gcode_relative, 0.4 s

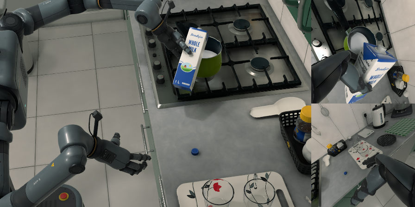R 470 -377 210, 43 68 -60, 64 -69 -33, 96, tips 17 -13 122, 29 106 124, 6 107 125, -18 107 121. L 741 56 196, 52 -79 -31, -31 -51 80, 62, tips 16 -7 124, 27 -86 125, 6 -85 124, -16 -84 121. Camera 426 -1386 1379, 9 71 -70, 99 -15 -3

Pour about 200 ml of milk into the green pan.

T1 G91 G1 X0.1 Y0.1 Z0.0
T2 G91 G1 X-3.8 Y-6.0 Z1.7 A-5.5 B3.6 C0.0 S47.0
T2 M100 (thumb) 1.2 -0.1 0.0
